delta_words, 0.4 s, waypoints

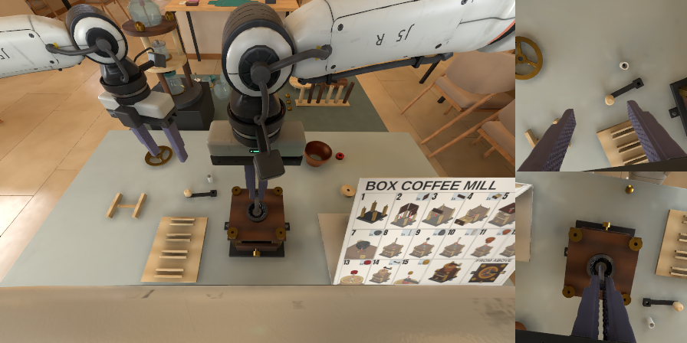R -2 331 184, 0 100 -1, -100 0 1, 6. L -233 358 316, 0 100 0, 97 0 -25, 72. Base. Head 0 54. Camera 538, 0 81 58, 100 0 0

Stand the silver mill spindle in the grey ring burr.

R down 6 tipaway 0 close 6 L right 0 tipaway 0 B500500500 E499499
